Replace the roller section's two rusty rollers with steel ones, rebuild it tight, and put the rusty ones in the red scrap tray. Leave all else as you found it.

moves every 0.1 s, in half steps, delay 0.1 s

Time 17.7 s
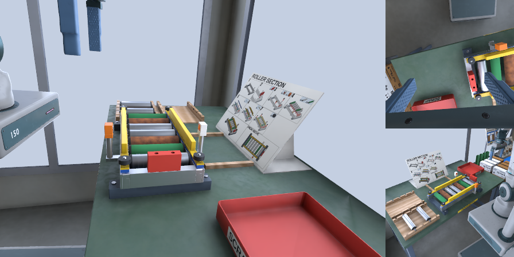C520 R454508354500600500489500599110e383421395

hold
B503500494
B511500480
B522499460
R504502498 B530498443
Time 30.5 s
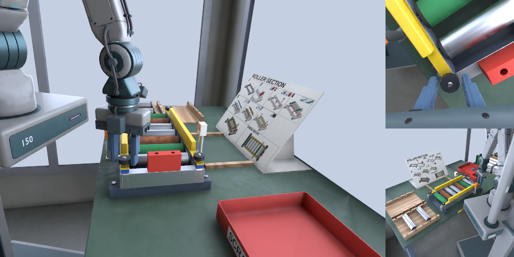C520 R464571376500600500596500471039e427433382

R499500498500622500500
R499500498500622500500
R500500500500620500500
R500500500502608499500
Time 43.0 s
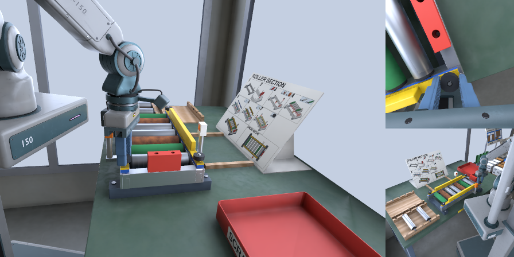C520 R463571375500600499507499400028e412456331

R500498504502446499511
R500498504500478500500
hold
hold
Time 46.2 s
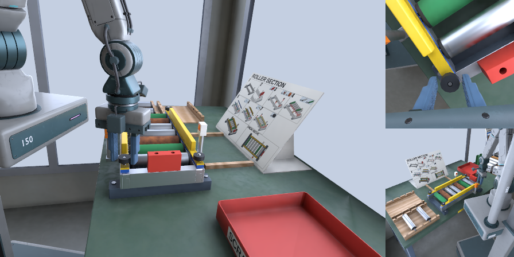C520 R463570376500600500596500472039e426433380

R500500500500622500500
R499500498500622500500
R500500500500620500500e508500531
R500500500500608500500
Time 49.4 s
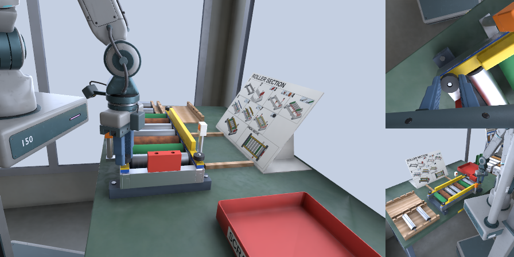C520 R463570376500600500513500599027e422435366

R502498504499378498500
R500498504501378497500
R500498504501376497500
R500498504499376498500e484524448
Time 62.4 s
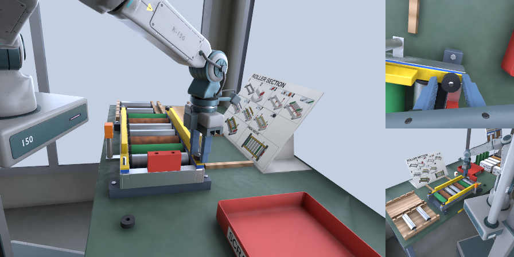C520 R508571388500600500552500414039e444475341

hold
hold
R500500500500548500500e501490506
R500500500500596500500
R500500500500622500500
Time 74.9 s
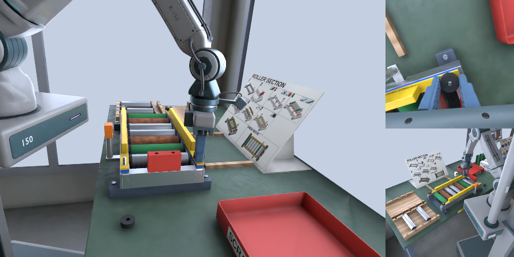C520 R508570389500600500502500400029e450449407

R500500500500378500500
R500500500500376500500
R500500500500376500500
R498500501500376500500
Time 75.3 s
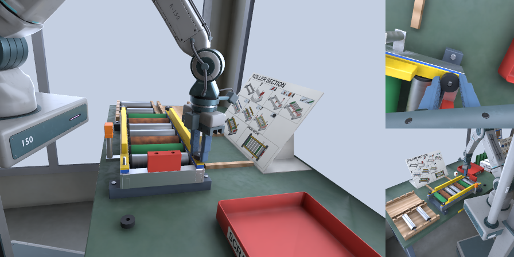C520 R508570388500600500569500428029e449448398

R498500501500376500500e497500451
R499500503499376498500
R499500503499376498500
R499500503500376500500
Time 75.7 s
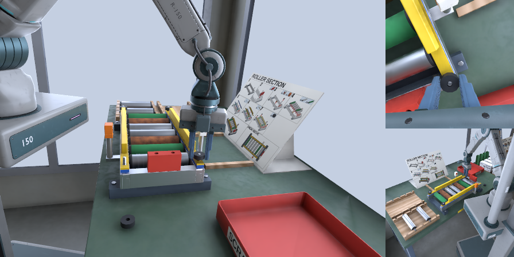C520 R508570388500600500600500496029e448448389

R499500503500376500500
R499500503500376500500e495508447
R499500503500376500500
R499500503500376500500
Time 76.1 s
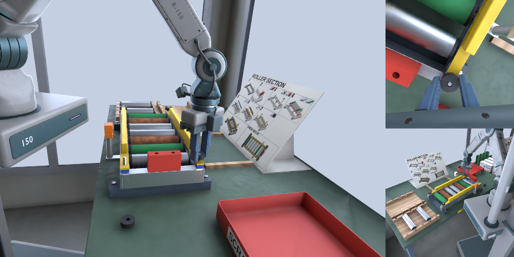C520 R508570388500600499559500580029e447449380

R499500503500376500500
R499500503500376500500
R499500503500376500500
R499498503500376500500
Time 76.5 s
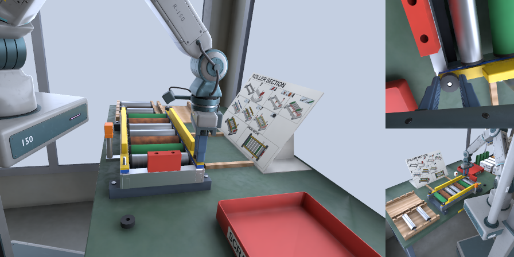C520 R508570388500600500477500597029e447452371

R499498503501378497500e494524450
R499498503501378497500
R499498503499376498500
R499498503499376498500
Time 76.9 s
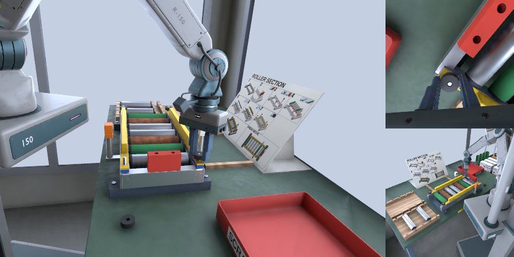C520 R508570388500600500411500546029e446457361

R499498503499376498500
R499498503501376497500e496532455
R499498503501376497500
R499498503501376497500
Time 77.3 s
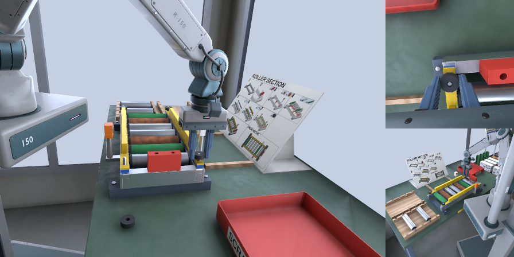C520 R508570388500600499408499462029e445462353

R499498503501376497500e495536462
R499498503501376497500
R499498503502376499500
R499498503502378499500
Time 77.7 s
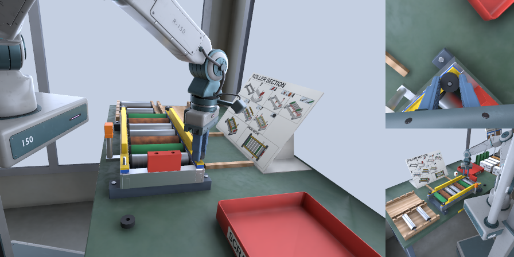C520 R508570388500600499469499405029e444469346

R499498503502390499500e499532474
R499498503502410499514
R499498503502446499510
R499500503500478500500
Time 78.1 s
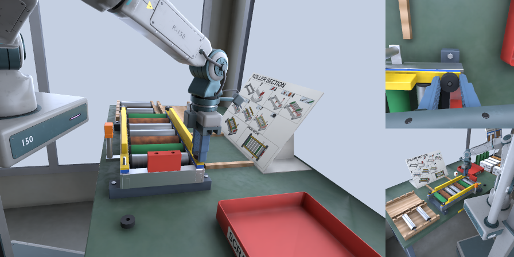C520 R508570388500600500537500407030e444475341

R498502501500496500500
hold
hold
hold
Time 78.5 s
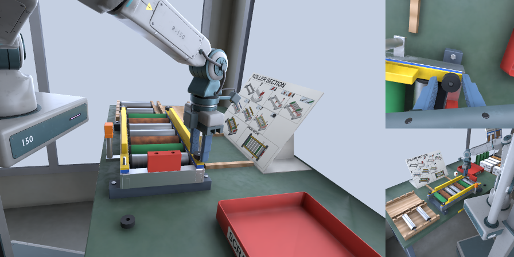C520 R508570388500600500552500415039e444475341

hold
R500500500500548500500e501492506
R500500500501596502500
R501500502501622502500
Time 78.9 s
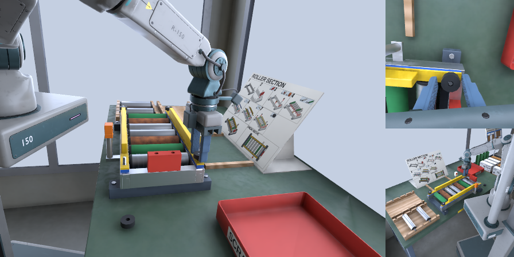C520 R508570388500600500534500406039e444475341

R500498500501624502500
R500498500500624500500e500466529
R500500500500624500500
R500500500501624502500
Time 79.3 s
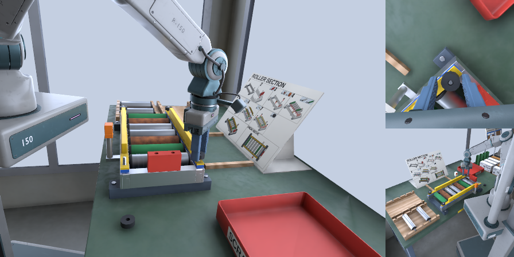C520 R508570388500600500450500413039e444468346

R500500500501624502500
R500500500501624502500e503470534
R500500500501624502500
R500500500501624502500
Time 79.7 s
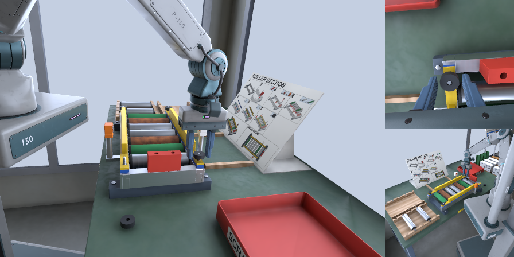C520 R508570389500600500402500482039e445461354

R500500500501624502500
R500498500501622502500e502476541
R499498498499622503500
R499500498499624503500
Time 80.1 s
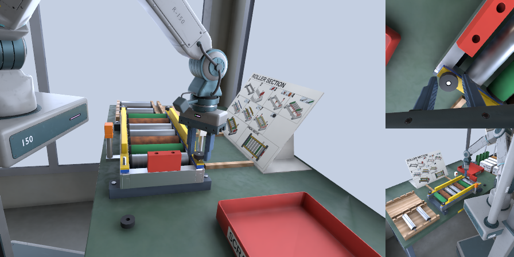C520 R508570389500600501422500563039e446456362

R500500500500624500500e505480542
R500500500500624500500
R499500498501624502500
R500500500501622502500
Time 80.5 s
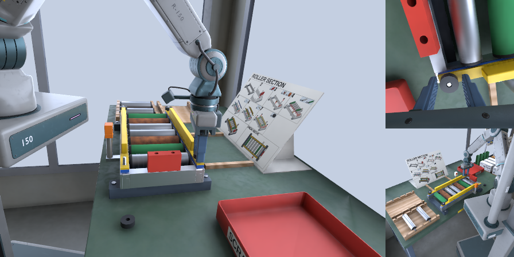C520 R508570388500600500498500600039e446452371

R501500502500622500500
R500500500500624500500
R500498500500624500500e502492541
R499500498500624500500
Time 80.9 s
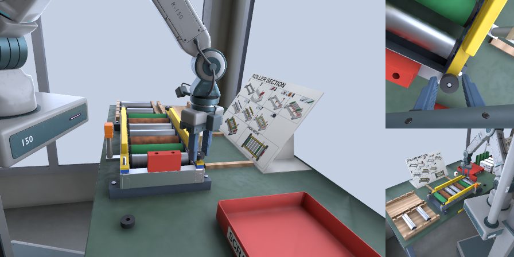C520 R508570389500600500575500566039e447449381

R499500498500622500500
R500500500500622500500
R500500500500622500500
R500500500500624500500
